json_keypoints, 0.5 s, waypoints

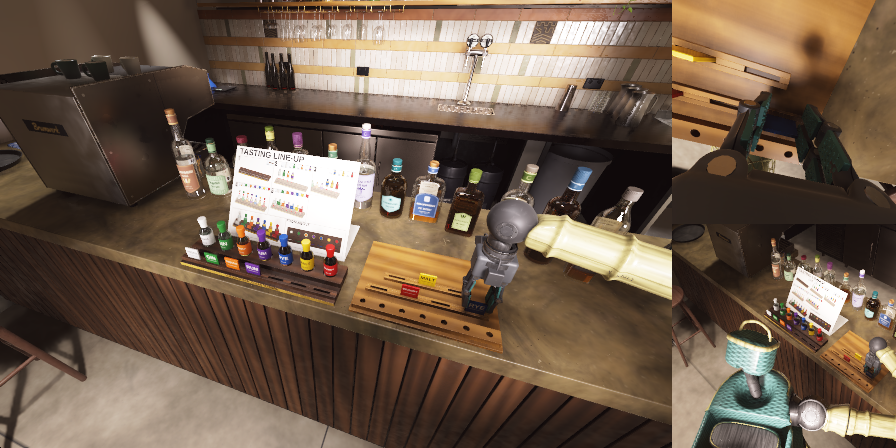R 487 -485 54, 0 0 -100, -57 -82 0, 43. Base. Head -16 36. Camera 134 -25 617, 78 -22 -59, -27 -96 0
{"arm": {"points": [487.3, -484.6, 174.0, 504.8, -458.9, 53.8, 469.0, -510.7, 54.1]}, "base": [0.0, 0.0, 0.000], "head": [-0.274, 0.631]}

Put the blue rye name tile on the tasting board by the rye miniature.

{"arm": {"points": [492.2, -472.7, 192.9, 506.6, -451.6, 72.8, 477.1, -494.3, 73.0]}}
